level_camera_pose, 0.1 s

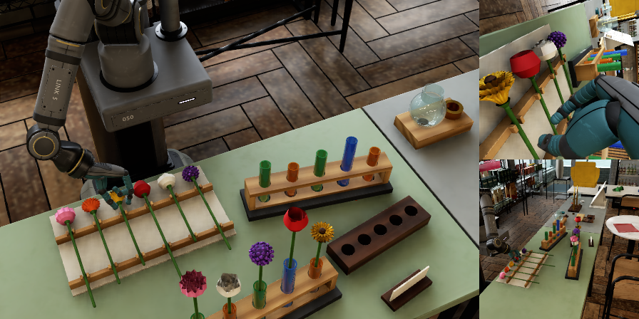R -259 1028 771, 22 88 -42, 91 -3 41, 8, tips 13 25 104, 13 54 105, 5 36 62. Base. Camera 1102, 0 75 66, 100 0 0
R435757443522588458591497541008t500500500i500500500m500500500 B500500500

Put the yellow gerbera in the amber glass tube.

R435759443521588458590500544008t500500501i500500501
